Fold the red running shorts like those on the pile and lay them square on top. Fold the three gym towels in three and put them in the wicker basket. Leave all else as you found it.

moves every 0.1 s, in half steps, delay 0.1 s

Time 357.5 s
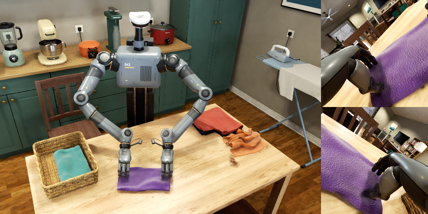C531 R464774531500595468500468405052t517513624i527581625m506581625r484581621e389699604 L517775532500595468499532595052t517488623i527419625m506419625r484419621e578692617

hold
R500498502t500499500i500497500m500497500r500498500 L500496498t500499501i500503500m500502500r500502500
R500490500504500500500t500503500i500498500m500499500r500495500 L500490498502500500500t500494500m500502499r501506500
R500480496506500501500t501513498i499493499m500496499 L501480494506500499500t500498501i500502500m500502500r500502500
R501474490508500501500t500502500i500498500m500499500r500498500 L501476490510500499500t500493500i500504500m500503500r500505500
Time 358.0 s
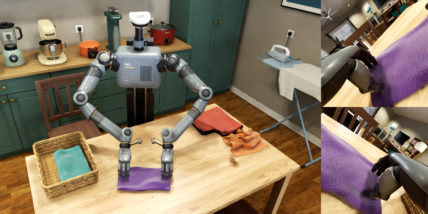C531 R464774532500595468500468405050t517513624i527580625m506580625r484580621e388698604 L517775532500595468500532595051t517488623i527421625m506420625r484420621e579691617

R499476486512500501500t500498500i500500501r500502500 L499478486512500499500t500501500i500500499m500501500r500499500
R500480480516500499500i500502501 L500484482514500499500t500501500i500499500
R500486476518500500500i500501500 L498488478518500500500m500499500
R501492470518500500500 L499492472520500502500
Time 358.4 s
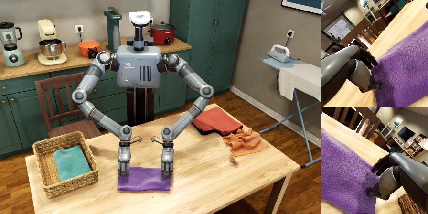C531 R463769529500597478500478403046t517516623i526578625m506579625r485578621e387695601 L517770529500597477500523597045t517484624i526422624m506422624r485423621e579687614

R499496464518500500500 L499496464520500500500r500499500
R498496460518500500500e523476474 L500498460518500500500e476474460
R500496462516500499500 L502498462516500499500
R501496466514500499500 L501496466514500499500
